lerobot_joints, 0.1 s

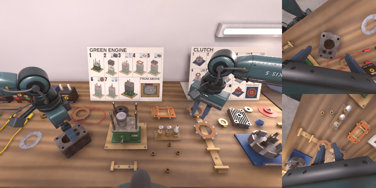R joints 102 52 -103 110 -85 84 -80, 432 -222 144, 0 0 -100, 68 74 1, 26. L joints 114 63 -122 120 -86 75 11, 387 276 115, 1 0 -100, 67 74 0, 110. Torso joints 368. Base. Head 0 40. Camera 114 0 506, 77 0 -64, 0 -100 0
{"right_j1.pos": 101.9, "right_j2.pos": 52.3, "right_j3.pos": -103.2, "right_j4.pos": 110.3, "right_j5.pos": -84.6, "right_j6.pos": 83.7, "right_j7.pos": -80.4, "right_grip.pos": 23, "left_j1.pos": 113.9, "left_j2.pos": 63.2, "left_j3.pos": -122.3, "left_j4.pos": 120.0, "left_j5.pos": -86.2, "left_j6.pos": 75.2, "left_j7.pos": 11.2, "left_grip.pos": 100, "t1.pos": 368.4, "forward.pos": 0.0, "left.pos": 0.0, "turn_left.pos": 0.0, "pan.pos": -0.1, "tilt.pos": 39.9}

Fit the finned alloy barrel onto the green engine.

{"right_j1.pos": 101.9, "right_j2.pos": 52.2, "right_j3.pos": -103.2, "right_j4.pos": 110.3, "right_j5.pos": -84.6, "right_j6.pos": 83.7, "right_j7.pos": -80.4, "right_grip.pos": 23, "left_j1.pos": 111.1, "left_j2.pos": 62.7, "left_j3.pos": -123.1, "left_j4.pos": 119.8, "left_j5.pos": -88.8, "left_j6.pos": 72.7, "left_j7.pos": 11.6, "left_grip.pos": 82, "t1.pos": 368.3, "forward.pos": -0.2, "left.pos": 0.0, "turn_left.pos": 0.0, "pan.pos": -0.3, "tilt.pos": 39.9}
